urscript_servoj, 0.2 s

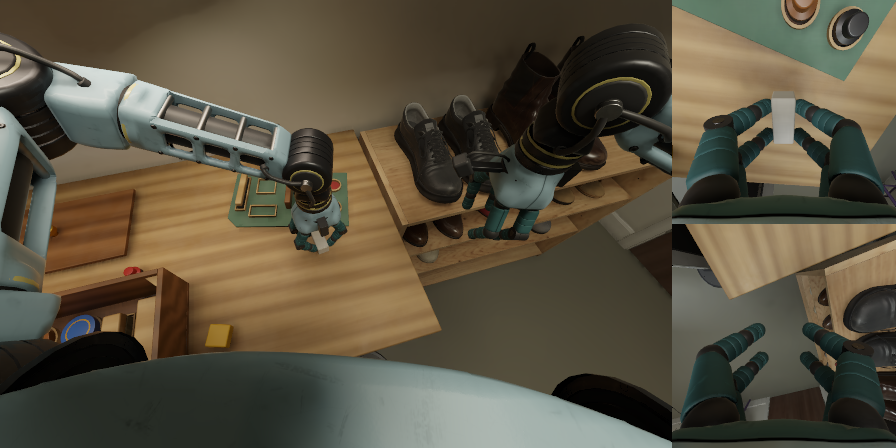R joints 82 64 -68 132 -83 103 -112, 354 -211 996, 0 0 -100, 100 0 0, 38, tips 18 -27 131, 19 27 131, -19 27 131, -19 -26 131. L joints 101 29 -114 117 -90 69 23, 367 60 863, 0 0 -100, 44 -90 0, 19, tips 19 17 130, 19 -18 131, -19 -18 131, -19 17 131. Torso joints 668. Base. Camera 120 4 1351, 50 4 -87, 8 -100 0
servoj([1.4238, 1.1224, -1.1877, 2.3008, -1.4528, 1.8029, -1.9622]) # right
rq_move(169) # right
set_thumb([0.018, -0.027, 0.131]) # right
set_index([0.019, 0.027, 0.131]) # right
set_middle([-0.019, 0.027, 0.131]) # right
set_ring([-0.019, -0.026, 0.131]) # right
servoj([1.7602, 0.4989, -1.9864, 2.0507, -1.5690, 1.2023, 0.4025]) # left
rq_move(212) # left
set_thumb([0.019, 0.017, 0.130]) # left
set_index([0.019, -0.018, 0.131]) # left
set_middle([-0.019, -0.018, 0.131]) # left
set_ring([-0.019, 0.017, 0.131]) # left
set_torso([0.668])
set_base([0.000, 0.000, 0.0000])

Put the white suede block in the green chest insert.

servoj([1.4201, 1.1232, -1.1908, 2.3027, -1.4583, 1.7993, -1.9621]) # right
set_thumb([0.018, -0.028, 0.131]) # right
set_ring([-0.019, -0.027, 0.131]) # right
servoj([1.8044, 0.6146, -2.0055, 2.0525, -1.5344, 1.2150, 0.5636]) # left
rq_move(246) # left
set_thumb([0.019, 0.008, 0.128]) # left
set_index([0.019, -0.002, 0.125]) # left
set_middle([-0.019, -0.004, 0.126]) # left
set_ring([-0.019, 0.002, 0.125]) # left
set_torso([0.670])
set_base([0.000, 0.000, 0.0002])
